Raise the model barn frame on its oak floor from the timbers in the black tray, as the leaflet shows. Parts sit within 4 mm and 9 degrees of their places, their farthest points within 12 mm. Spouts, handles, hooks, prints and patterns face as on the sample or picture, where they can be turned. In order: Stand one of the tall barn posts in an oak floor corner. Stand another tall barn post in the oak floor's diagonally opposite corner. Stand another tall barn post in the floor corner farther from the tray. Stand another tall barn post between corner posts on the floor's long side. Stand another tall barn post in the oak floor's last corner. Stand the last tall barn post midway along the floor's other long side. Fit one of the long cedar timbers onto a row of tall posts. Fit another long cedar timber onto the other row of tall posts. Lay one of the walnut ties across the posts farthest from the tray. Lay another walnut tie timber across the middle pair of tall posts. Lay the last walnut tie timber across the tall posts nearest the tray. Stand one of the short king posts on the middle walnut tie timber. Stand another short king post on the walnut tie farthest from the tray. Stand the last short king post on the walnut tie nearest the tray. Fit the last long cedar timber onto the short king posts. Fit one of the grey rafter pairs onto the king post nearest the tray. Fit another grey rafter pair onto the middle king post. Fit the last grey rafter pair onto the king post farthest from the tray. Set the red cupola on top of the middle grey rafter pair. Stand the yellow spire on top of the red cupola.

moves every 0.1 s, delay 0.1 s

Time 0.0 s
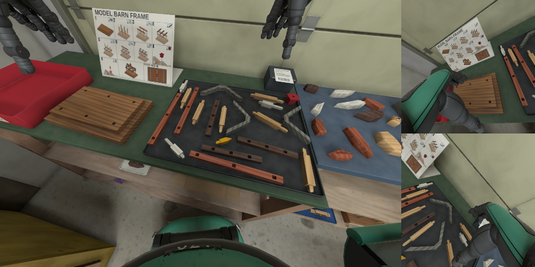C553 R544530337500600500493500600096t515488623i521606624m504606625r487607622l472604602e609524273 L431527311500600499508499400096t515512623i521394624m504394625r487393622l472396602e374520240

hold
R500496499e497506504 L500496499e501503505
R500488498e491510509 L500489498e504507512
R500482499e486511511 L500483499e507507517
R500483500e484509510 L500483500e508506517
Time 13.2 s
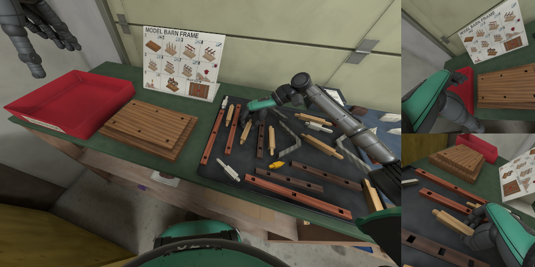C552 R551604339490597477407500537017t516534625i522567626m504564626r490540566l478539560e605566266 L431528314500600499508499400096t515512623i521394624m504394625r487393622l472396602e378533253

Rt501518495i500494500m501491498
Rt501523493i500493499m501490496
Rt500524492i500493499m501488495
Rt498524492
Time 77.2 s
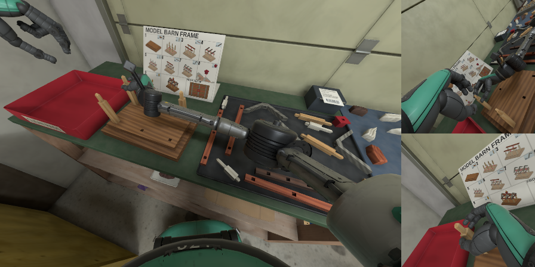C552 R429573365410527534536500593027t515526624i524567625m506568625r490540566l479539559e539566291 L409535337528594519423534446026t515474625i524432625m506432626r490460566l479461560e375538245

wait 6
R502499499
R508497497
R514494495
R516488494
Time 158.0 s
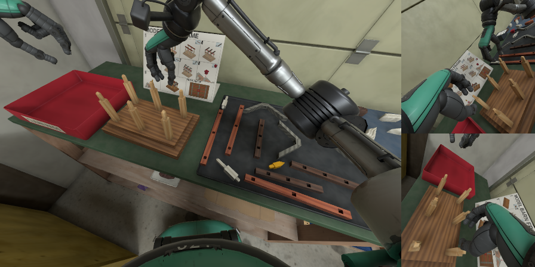C552 R475553342499600501420499561031t515524624i523570625m506570625r490540566l479539560e560547299 L409536337528594519423534446026t515474625i524432625m506432626r490460566l479461560e375538245

R525515509
R512512504
hold
hold
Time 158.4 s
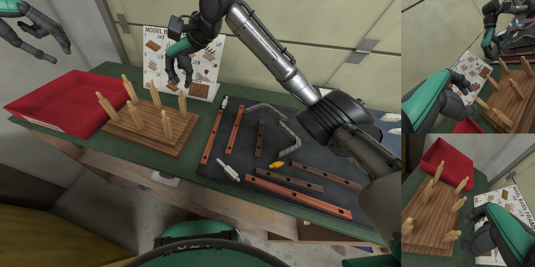C552 R484558345499600501420499561031t515524624i523570625m506570625r490540566l479539560e569551296 L409536337528594519423534446026t515474625i524432625m506432626r490460566l479461560e375538245

hold
hold
R500503500t500501501i500498500m500497500
R500506499t501501500i500499500m500498499
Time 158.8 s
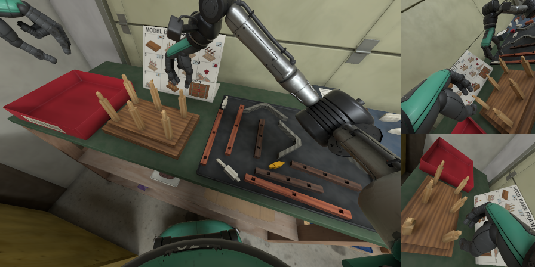C552 R484558345499600501420499561031t515524624i523570625m506570625r490540566l479539560e569551296 L409536337528594519423534446026t515474625i524432625m506432626r490460566l479461560e375538245

R499510499t501511498i500494499m500494498r500500498l500500498
R499512499t500501500i501500500m500499500r500500499l501500500
R500513500t501509498i500496499m500496499r500500499l500500499
R500513500500501500500t500497501i500500501m500501501r500500501l500500501
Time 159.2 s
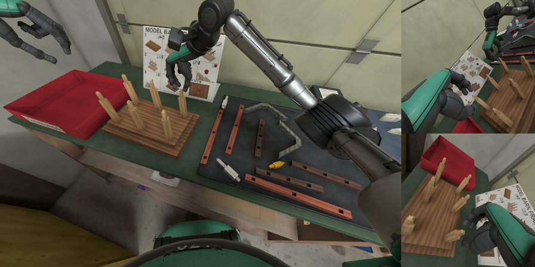C552 R483563345500600501420499561022t515529624i524566625m506565625r490540565l479539559e569553296 L409536337528594519423534446026t515474625i524432625m506432626r490460566l479461560e375538245

R500511500t500503500i499498500m500498500r499500500l500500499
R500508499t499496501i500501501m500502501r500500501l500500501
hold
R500501500
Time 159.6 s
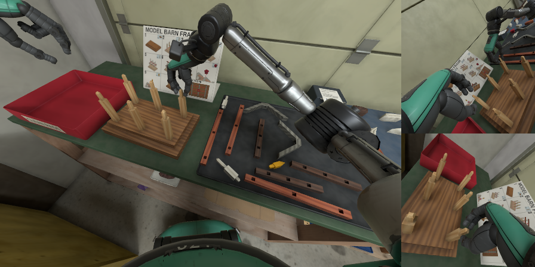C552 R483567345499600501421499561021t515530624i523566625m506565625r490540566l478539559e570555295 L409536337528594519423534446026t515474625i524432625m506432626r490460566l479461560e375538245

hold
hold
Rt501507500i497494500m498505500
Rt501510500i498495500
Rt501510500i499494500
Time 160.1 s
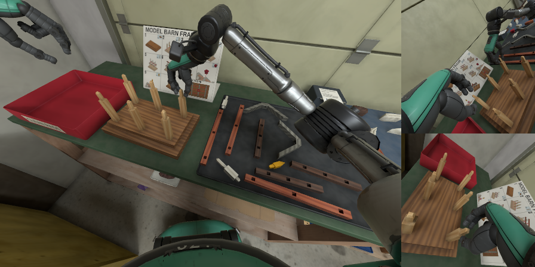C552 R483567345500600501421499561020t515531624i522564626m505569625r490540566l478539560e570555295 L409536337528594519423534446026t515474625i524432625m506432626r490460566l479461560e375538245

Ri500494499
Rt500505500i499493499
Rt500508499i499493499
Rt500511498
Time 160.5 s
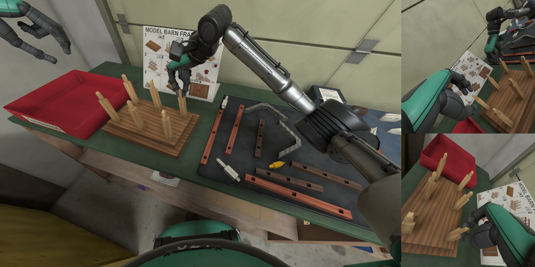C552 R483567345499600501421499561012t516537625i521559626m504571625r490540566l478539560e570555295 L409536337528594519423534446026t515474625i524432625m506432626r490460566l479461560e375538245

Rt500513497i499492498
Rt501513495i499491497
Rt500509497
Rt499503498
Rt498502498
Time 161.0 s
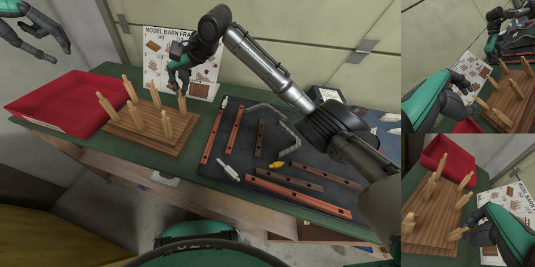C552 R483567345499600501421499561010t514540625i521559627m504571625r490540566l478539560e570555295 L409536337528594519423534446026t515474625i524432625m506432626r490460566l479461560e375538245

hold
R500501500t499502499
R500501501t500505499
R500501502t501508499
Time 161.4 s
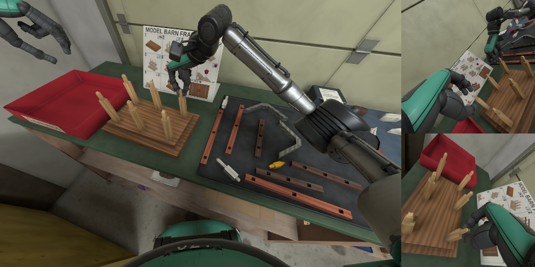C552 R483567345499600501421499561012t512537624i521556626m504571625r490540566l478539560e570555295 L409536337528594519423534446026t515474625i524432625m506432626r490460566l479461560e375538245

R500502503t502513497
R500502503t503516496
R500503503499500499500t504518494
hold
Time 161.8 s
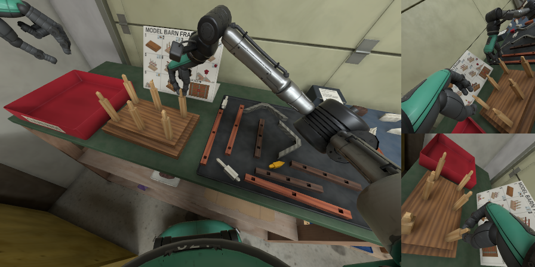C552 R483567346499600501421499561011t512538625i521557626m504571625r490540566l478539560e569555295 L409536337528594519423534446026t515474625i524432625m506432626r490460566l479461560e375538245

hold
hold
R501502499
R501502498
